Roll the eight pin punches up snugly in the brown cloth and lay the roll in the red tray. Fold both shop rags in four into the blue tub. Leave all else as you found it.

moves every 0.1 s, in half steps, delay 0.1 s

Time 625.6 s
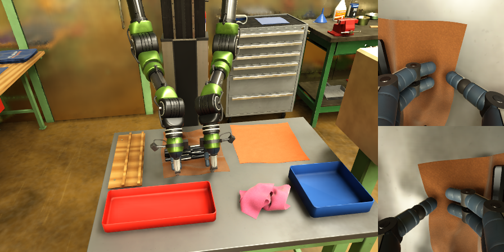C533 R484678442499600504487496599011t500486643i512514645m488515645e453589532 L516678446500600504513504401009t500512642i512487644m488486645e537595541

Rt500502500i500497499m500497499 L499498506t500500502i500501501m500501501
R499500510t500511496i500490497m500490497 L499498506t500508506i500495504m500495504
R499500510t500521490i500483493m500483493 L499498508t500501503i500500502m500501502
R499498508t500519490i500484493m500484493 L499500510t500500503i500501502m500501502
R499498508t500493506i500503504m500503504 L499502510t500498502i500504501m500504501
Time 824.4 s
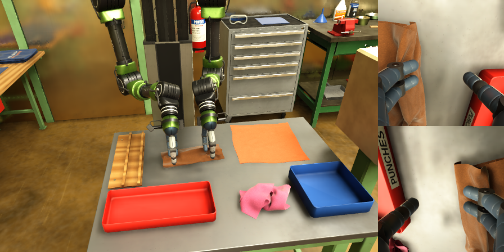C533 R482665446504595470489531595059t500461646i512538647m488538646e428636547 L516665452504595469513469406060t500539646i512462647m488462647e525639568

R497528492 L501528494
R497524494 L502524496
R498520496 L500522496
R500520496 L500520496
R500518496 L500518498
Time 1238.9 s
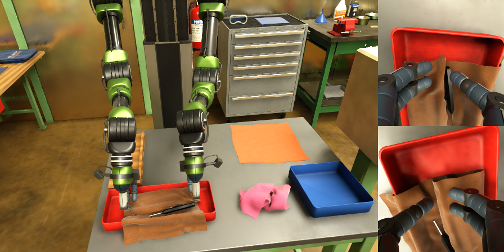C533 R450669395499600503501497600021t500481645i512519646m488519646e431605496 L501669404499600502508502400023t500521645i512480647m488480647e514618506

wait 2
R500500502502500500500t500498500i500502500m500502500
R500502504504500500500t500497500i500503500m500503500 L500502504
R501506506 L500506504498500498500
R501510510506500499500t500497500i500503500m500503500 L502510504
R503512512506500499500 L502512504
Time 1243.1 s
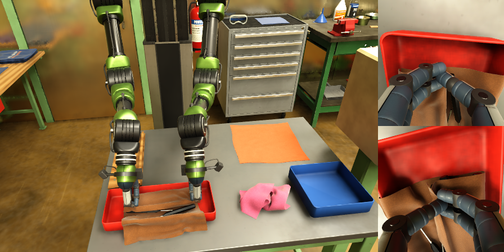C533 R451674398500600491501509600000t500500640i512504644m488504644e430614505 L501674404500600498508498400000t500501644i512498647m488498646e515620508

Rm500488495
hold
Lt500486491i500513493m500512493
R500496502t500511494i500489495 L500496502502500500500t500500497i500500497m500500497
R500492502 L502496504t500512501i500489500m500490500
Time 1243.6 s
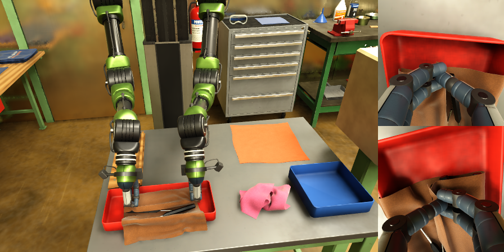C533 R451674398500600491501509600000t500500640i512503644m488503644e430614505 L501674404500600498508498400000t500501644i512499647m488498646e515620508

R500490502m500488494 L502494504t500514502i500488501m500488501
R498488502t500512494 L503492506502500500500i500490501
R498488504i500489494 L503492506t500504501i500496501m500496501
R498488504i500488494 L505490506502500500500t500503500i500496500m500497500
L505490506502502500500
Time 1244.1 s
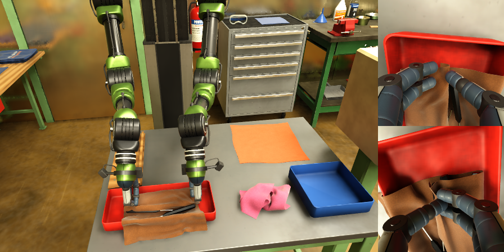C533 R451672398500600491501509600000t500500641i512503644m488503644e430614505 L502673404500600500508500400011t500515646i512487647m488486647e515619508

R500492502 L505490506t500504500i500496500m500496500
R500496502t500512493 L505492506504502500500
Lt500504500i500496500m500496500
L502494504
hold
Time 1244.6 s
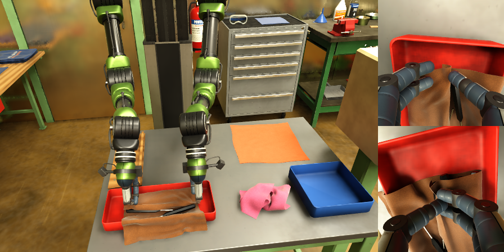C533 R451671398500600491501509600000t500500641i512503644m488503644e430614505 L503672405500600502507502400020t500519645i512482647m488482646e515619508

hold
hold
hold
L496498500494496501500t500495500i500505500m500505500
L492496497488494499500
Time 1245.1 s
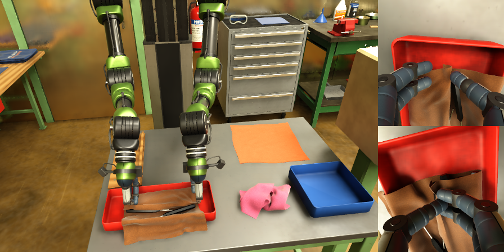C533 R451671398500600491501509600000t500500641i512503644m488503644e430614505 L503671405500600502507502400023t500521645i512480647m488480646e515619507

L485494491484492499500t500495500i500505500m500505500
L479490486482492498500t500495500i500505500m500505500
L472488480482492498500t500495500i500505500m500505500
L468488477480492498500t500495500i500505500m500505500
L464488475480492500500t500495500i500506500m500505500
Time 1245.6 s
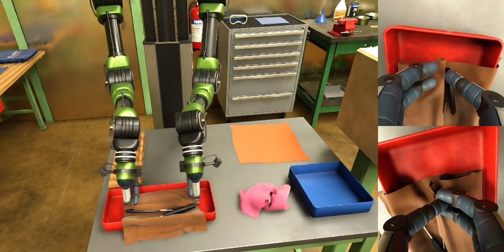C533 R451671398500600491501509600000t500500641i512503644m488503644e430614505 L500670402501600492512492401008t500513645i512487647m488488647e514620510

L462488475480490500500t500495500i500506500m500505500
L464488477480490500500t500495500i500506500m500505500
L466492479480492498500t500497499i500503499m500503499
L468496481482492498500t500490495i500508496m500508496
L468500483484492499500t500483491i500514493m500514494
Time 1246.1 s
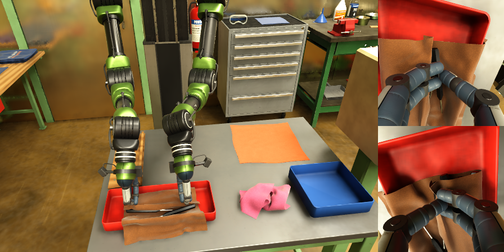C533 R451671398500600491501509600000t500500641i512503644m488503644e430614505 L493668397502598479518479404000t500506645i512495647m488494647e510620510

L468502483486492501500t500482490i500515493m500514493
L469506485486492501500t500490495i500509496m500508497
L471508486486492501500t500497499i500503499m500503499
L473510488486492501500t500501500i500499500m500499500
L477510492486494501500t500501500m500499500
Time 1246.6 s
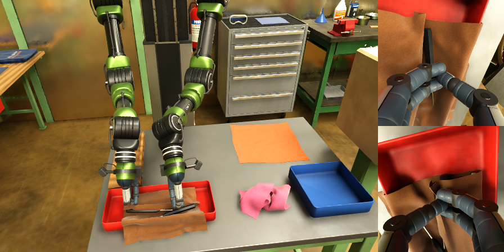C533 R451671398500600491501509600000t500500641i512503644m488503644e430614505 L487669393504595470523470408000t500503644i512497646m488497646e507619509

L484512495488494501500
L490512499
L496512500m500501500
L500510500498498500500i500501500
L500510502t500499500
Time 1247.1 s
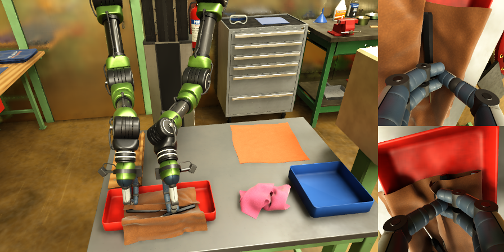C533 R451671398500600491501509600000t500500641i512503644m488503644e430614505 L484672391505593464527464411000t500504644i512496646m488496646e505618509

L500508502
L500506502
L500502504
L501500506i500502499
L499498510
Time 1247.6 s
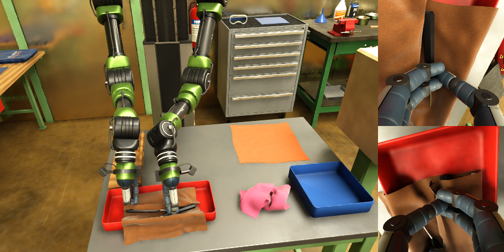C533 R451671398500600491501509600000t500500641i512503644m488503644e430614505 L484674391505593463527463411000t500504644i512496646m488496646e505618509

L497496512t500498500
L497496514
L497496512
L497496512
L497498512
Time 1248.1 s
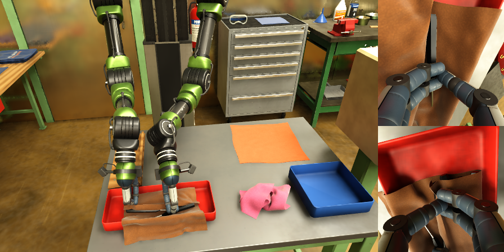C533 R451671398500600491501509600000t500500641i512503644m488503644e430614505 L483673393505593463527463411000t500504645i512496646m488495646e505619511

L495498512
L495500512i500502500
L497500512t500500499i500501500
L497500512t500495497i500505498m500505498
Lt500486493i500511495m500511495
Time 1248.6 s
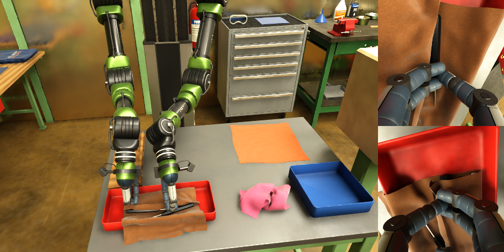C533 R451671398500600491501509600000t500500641i512503644m488503644e430614505 L482673395505593463527463411000t500504645i512497646m488496646e505621512

L499498508t500479488i500516491m500517491
L500492504
L500486504t500482489m500515492
L500482502i500515492
L502482502
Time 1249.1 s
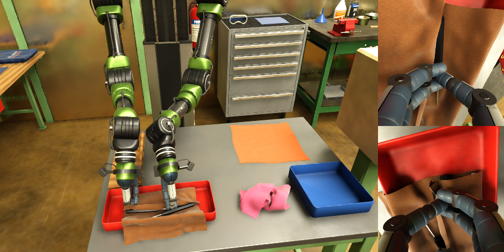C533 R451671398500600491501509600000t500500641i512503644m488503644e430614505 L482673396505593463527463411000t500501643i512498645m488498645e505621513

L506484503508504499500t500491494i500508495m500508495
L512488505516508501500t500500499i500500499m500501499
L521490508522512500500t500515502i500487501m500487501
L529490512526514502500t500510502i500492501m500492501
L537490515528514502500t500513502i500488502m500488502
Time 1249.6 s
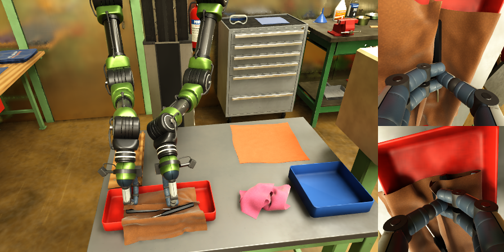C533 R451671398500600491501509600000t500500641i512503644m488503644e430614505 L484670396504595469525469408000t500505643i512495645m488495645e506621512

L542490516528514502500t500506501i500494501m500494501
L546490518528514502500t500505500i500495500m500495500
L548490518528514502500t500502500m500498500
L546490516528514502500
L541494514526514502500t500501500i500498500m500499500
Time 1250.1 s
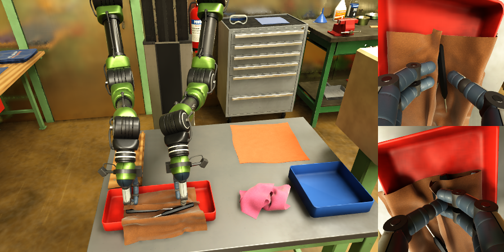C533 R451671398500600491501509600000t500500641i512503644m488503644e430614505 L492669400501599488516488402016t500517645i512484646m488484647e510619508

L537498515520510500500
L535504513t500502500i500498500m500498500
L533508511506504499500
L531512509504502500500t500502500i500498500m500498500
L527510508504502500500m500498500
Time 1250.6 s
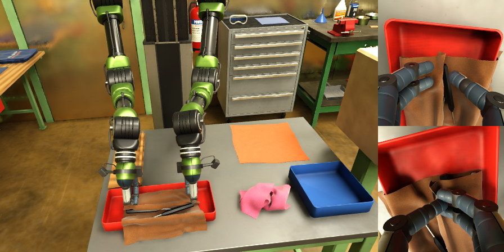C533 R451671398500600491501509600000t500500641i512503644m488503644e430614505 L499669402500600500509500400020t500519645i512482646m488482647e513617505

L519510506504502500500
L510506505
hold
hold
hold
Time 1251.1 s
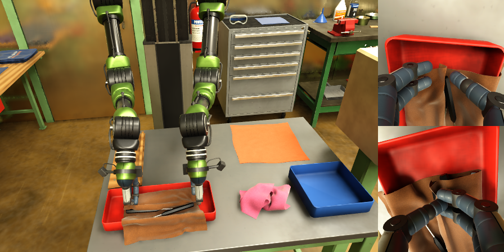C533 R451671398500600491501509600000t500500641i512503644m488503644e430614505 L503671403500600503508503400023t500520645i512480646m488480647e515617505

L496494502498500502500t500503500i500498500m500498500
L492490501t500505500i500496500m500496500
L484484501i500496500m500496500
L476480500498500502500t500504500i500496500m500496500
L470476499496500502500t500503500i500496500m500496500
L468476499496500504500t500504500i500496500m500496500
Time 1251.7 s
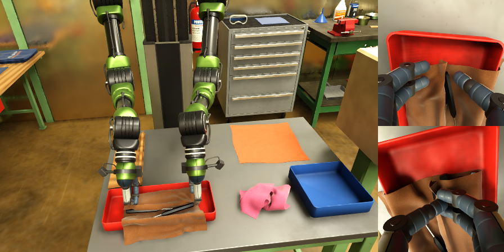C533 R451671398500600491501509600000t500500641i512503644m488503644e430614505 L501670403499600502508502400032t500525645i512476647m488476647e515617505

L468480501t500504500i500496500m500496500
L470484501498500504500t500504500i500496500m500496500
L474488502t500504500i500496500m500496500
L476492502498500502500t500504500i500496500m500496500
L478496504t500504500i500495500m500495500
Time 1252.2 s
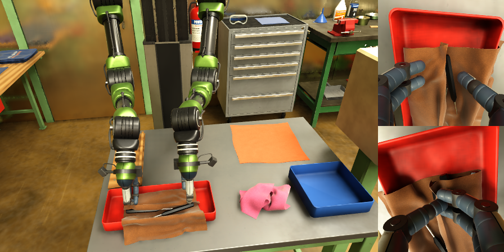C533 R451671398500600491501509600000t500500641i512503644m488503644e430614505 L495666402497600500508500400044t500531645i512470647m488470647e513617505

L478498504498500502500t500503500
L478498504t500505500i500495500m500495500
L478498504500500504500
L478498506t500505500i500495500m500495500
L480498506
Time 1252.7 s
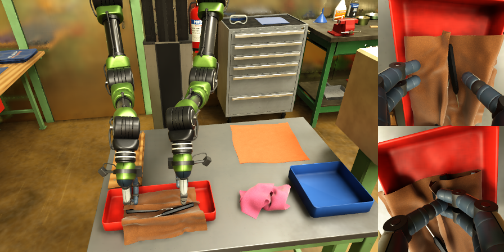C533 R451671398500600491501509600000t500500641i512503644m488503644e430614505 L491666403495600499508500400056t500537645i512464647m488464647e511617505

L480500506500500502500t500505500i500494500m500494500
L480498506i500496500m500496500
L478498506498500502500t500505500i500494500m500494500
L480498506498500504500i500496500m500496500
L480498506t500506500i500495500m500495500
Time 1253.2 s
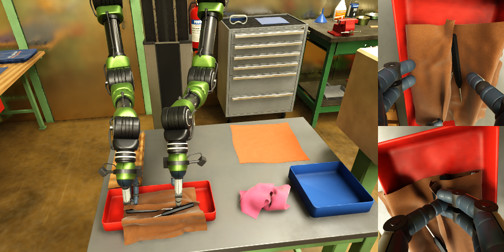C533 R451671398500600491501509600000t500500641i512503644m488503644e430614505 L487666403494600500508500400069t500543645i512457647m488458647e510617505

L482498506t500504500
L482498506500500502500t500505500i500495500m500495500
L482498506500500502500
L484498505t500505500i500494500m500494500
L484498505500500502500i500496500
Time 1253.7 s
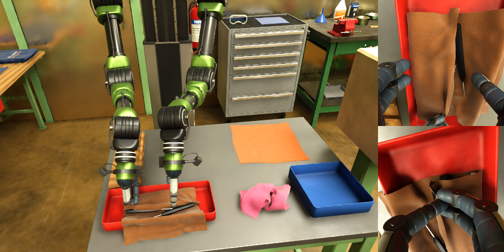C533 R451671398500600491501509600000t500500641i512503644m488503644e430614505 L483666404492600499508500400082t500550645i512451647m488451647e509617506

L486498505500500502500t500506500i500494500m500494500
L486498505500500504500i500496500
L488498505t500505500i500495500m500495500
L490498505t500504500i500496500m500496500
L492498505498500502500t500505500i500495500m500495500
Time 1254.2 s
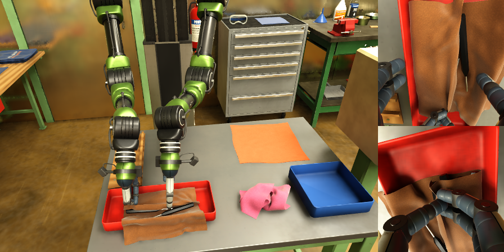C533 R451671398500600491501509600000t500500641i512503644m488503644e430614505 L480666405490600499508500400096t500557646i512444647m488444647e508617506

L492498505t500504500i500496500m500496500
L494498505498500502500t500505500i500495500m500495500
L496498504500500502500
L498500504
L498504504t500501500
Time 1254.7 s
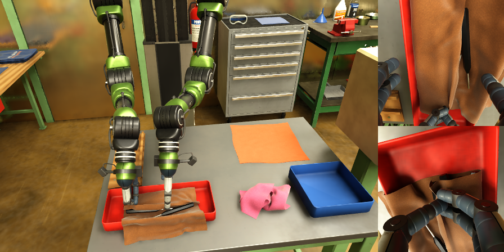C533 R451671398500600491501509600000t500500641i512503644m488503644e430614505 L479666405489599499508500400110t500564646i512437647m488437647e508617507

L498508502500500502500
L498512502
L498516502
L500520502502500500500
L500522504
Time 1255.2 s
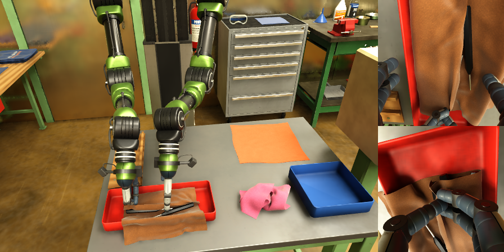C533 R451671398500600491501509600000t500500641i512503644m488503644e430614505 L478668405488599499508500400112t500566645i512436647m488436647e508617507

L500522502i500499499m500499499
L498522502
L498524504i500499500
L498522504
L500520504502500500500t500501500
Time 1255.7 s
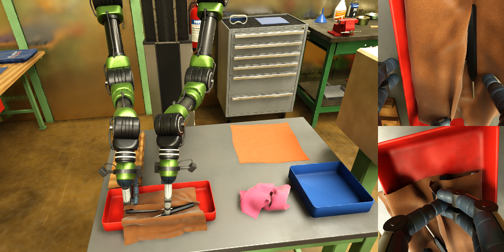C533 R451671398500600491501509600000t500500641i512503644m488503644e430614505 L478673405488599500508501400113t500566645i512436646m488435646e508617506

L500514502
L500508502t500499500i500501500m500501500
L498504504t500499500
L499502506i500499500
L499500508t500499500i500501500
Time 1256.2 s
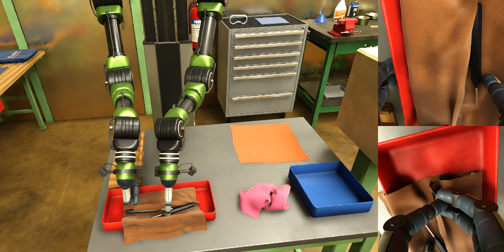C533 R451671398500600491501509600000t500500641i512503644m488503644e430614505 L478676405488599501508502400112t500565646i512436647m488436646e507616506

L499500508i500500499m500501500
L499500510t500495501i500504501m500505501
L499498510t500489502i500508502m500509502
L499498510t500484502i500512502m500513502
L499498510t500490501i500508501m500508501
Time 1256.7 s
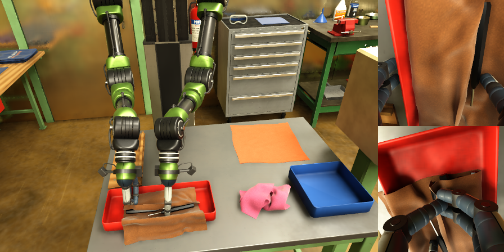C533 R451671398500600491501509600000t500500641i512503644m488503644e430614505 L478676407488599501508502400103t500560646i512439647m488441647e507617507

L499498510t500507498i500496498m500495498
L499500510t500511497i500493498m500491498
Lt500511498
Lt500503500
Lm500499500
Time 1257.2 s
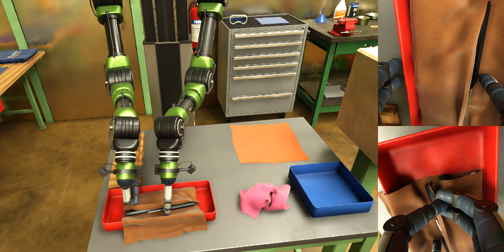C533 R451671398500600491501509600000t500500641i512503644m488503644e430614505 L478676408488599501508502400105t500563645i512440647m488440647e508618508

Lt500497500m500501500
L500498504t500498500m500501500
L500496502
L500494500
L500492496
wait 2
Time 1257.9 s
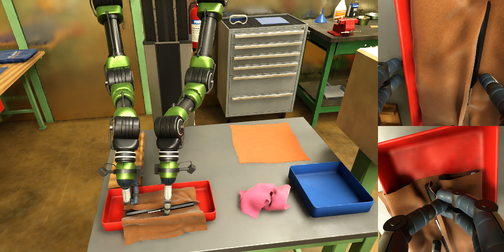C533 R451671398500600491501509600000t500500641i512503644m488503644e430614505 L477676408488599501508502400105t500562645i512440646m488440646e508618508

hold
hold
L502494502t500499500i500501500
L502490502
L502482502
L500474502498500498500m500501500
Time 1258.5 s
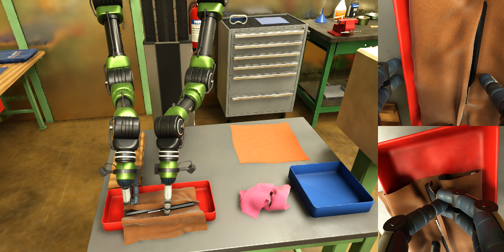C533 R451671398500600491501509600000t500500641i512503644m488503644e430614505 L478675407488599501508502400104t500561645i512440646m488440646e508618508

L500468502
L500464502
L500464502498500498500
L502466502t500499500i500501500m500501500
L502472502
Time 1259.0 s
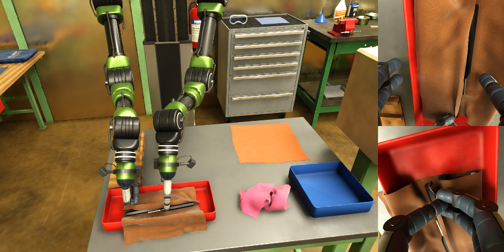C533 R451671398500600491501509600000t500500641i512503644m488503644e430614505 L478669407489599500508501400103t500561645i512440646m488441646e507618508

L502480500498500498500t500496500i500504500m500504500
L504486500t500493501i500505501m500506501
L504492500500500498500t500497500i500504500m500504500
L508496499500500498500t500496500i500504500m500504500
L510498499t500489500i500509500m500509500
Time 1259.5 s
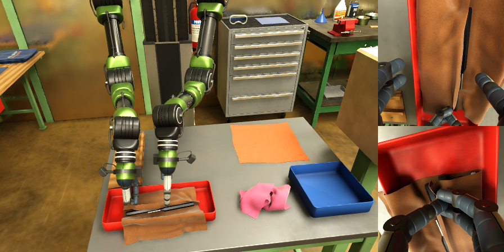C533 R451671398500600491501509600000t500500641i512503644m488503644e430614505 L478666407490599499508500400093t500555646i512445647m488446647e507618508

L514498499500500496500t500499500i500501500m500501500
L518498498t500492500i500507500m500507500
L520498498500500496500t500499500i500503500m500503500
L524498498t500494500i500505500m500505500
L526498498500500496500t500498500m500503500
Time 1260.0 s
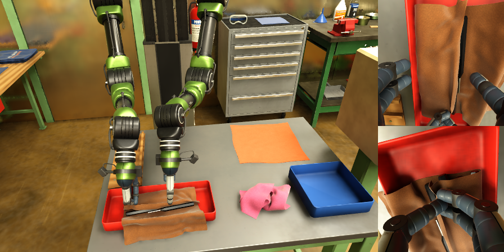C533 R451671398500600491501509600000t500500641i512503644m488503644e430614505 L481666406492600499508500400077t500547646i512453647m488453647e508618508

L528498498t500495500i500504500m500504500
L528500498t500487498i500511499m500511499
L528500498500500498500t500495500i500505500m500505500
L530500497t500498500
L530498495502500496500t500494500i500505500m500505500
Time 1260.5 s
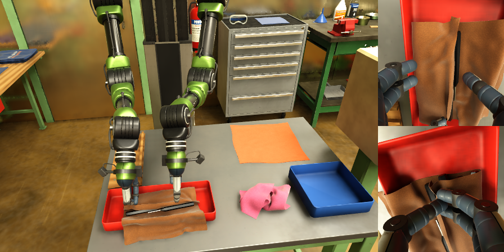C533 R451671398500600491501509600000t500500641i512503644m488503644e430614505 L486666405494600499508500400058t500537645i512461646m488462646e510618507

L532498495t500498500i500503500m500503500
L530498497500500496500t500495500i500504500m500504500
L530500497500500496500t500487498i500510499m500510499
L530500497t500496500i500505500m500505500
L530500497i500504500m500503500
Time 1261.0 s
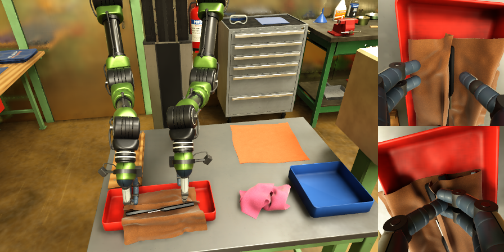C533 R451671398500600491501509600000t500500641i512503644m488503644e430614505 L493666404496600500508500400047t500530645i512467646m488467646e512618507

L528498498500500498500t500497500i500503500m500503500
L526498498500500496500t500499500m500502500
L524498500t500496500i500503500m500503500
L522500500500500496500t500490497i500508498m500508498
L520500500t500496501i500504501m500504501
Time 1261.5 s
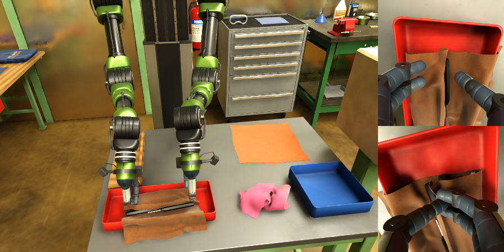C533 R451671398500600491501509600000t500500641i512503644m488503644e430614505 L498666403498600500508500400037t500526645i512472646m488472646e514618506

L516500501500500496500t500498501i500503501m500503501
L514500501i500503501m500502501
L510504501502500498500t500496499i500503499m500503499
L510510503t500490497i500508498m500508498
L508516503502500500500t500499500i500501500m500501500
